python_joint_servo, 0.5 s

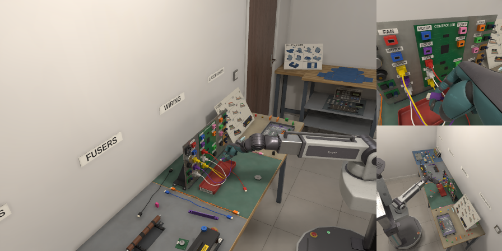R joints -20 98 84 -34 -57 96, 751 175 1036, 52 34 -78, 57 -82 2, 0, tips 18 36 122, 17 61 122, 7 33 70, -8 29 64, -17 30 57. Torso joints 601. Base. Camera 415 1459 1964, 34 -81 -47, -93 -35 -6
arm.servo_j([-0.348, 1.713, 0.084, -0.588, -1.000, 1.680])
arm.gripper.move(0.000)
arm.move_thumb(0.018, 0.036, 0.122)
arm.move_index(0.017, 0.061, 0.122)
arm.move_middle(0.007, 0.033, 0.070)
arm.move_ring(-0.008, 0.029, 0.064)
arm.move_little(-0.017, 0.030, 0.057)
torso.move(0.601)
base.move(0.000, 0.000, 0.000)

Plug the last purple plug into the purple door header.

arm.servo_j([-0.392, 1.729, 0.140, -0.800, -1.273, 2.035])
arm.move_thumb(0.018, 0.048, 0.117)
arm.move_index(0.018, 0.049, 0.118)
arm.move_ring(-0.008, 0.029, 0.063)
arm.move_little(-0.017, 0.031, 0.058)
